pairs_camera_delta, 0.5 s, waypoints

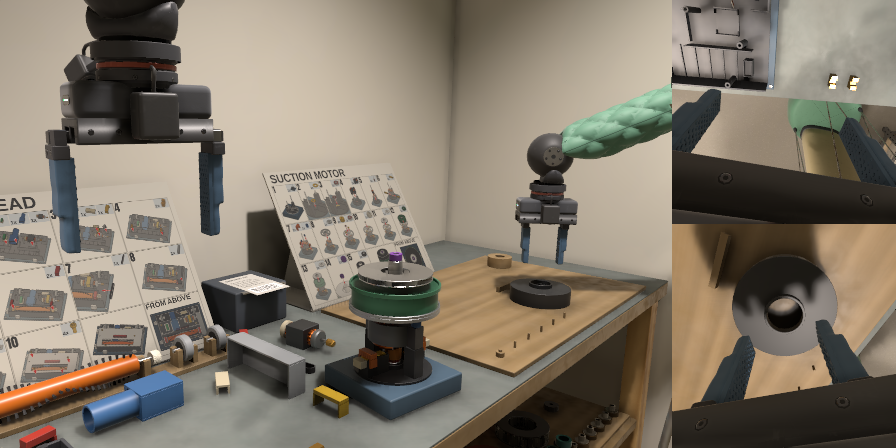R 423 68 1191, -1 98 18, 99 3 -10, 57. L -164 4 498, -1 98 18, 79 -11 61, 110. Base. Camera 1204, 1 -98 -18

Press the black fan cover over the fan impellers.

R: position x=+2 y=+9 z=+4 rotation rx=+0.4 ry=-0.1 rz=-0.2 grip=+3 | L: position x=+0 y=+0 z=+0 | base forward=+0 left=+0 turn_left=+0.0
